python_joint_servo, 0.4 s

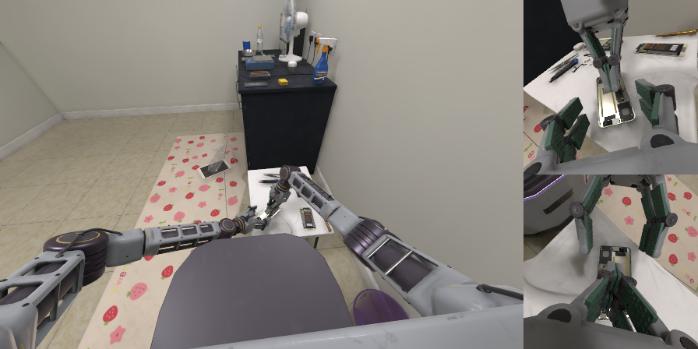R joints 39 14 -40 55 59 -86 84, 600 -107 44, -19 40 -90, 90 44 0, 0. L joints 53 29 -102 82 146 14 100, 574 -55 42, 56 -66 -51, -77 -64 -1, 86. Torso joints 21. Camera 91 -24 793, 72 -6 -69, -10 -100 -2
right.servo_j([0.687, 0.243, -0.695, 0.960, 1.038, -1.495, 1.459])
right.gripper.move(0.000)
left.servo_j([0.924, 0.500, -1.787, 1.434, 2.544, 0.244, 1.744])
left.gripper.move(0.086)
torso.move(0.021)

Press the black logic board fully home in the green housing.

right.servo_j([0.685, 0.235, -0.696, 0.942, 1.033, -1.480, 1.448])
left.servo_j([0.890, 0.489, -1.760, 1.403, 2.510, 0.232, 1.751])
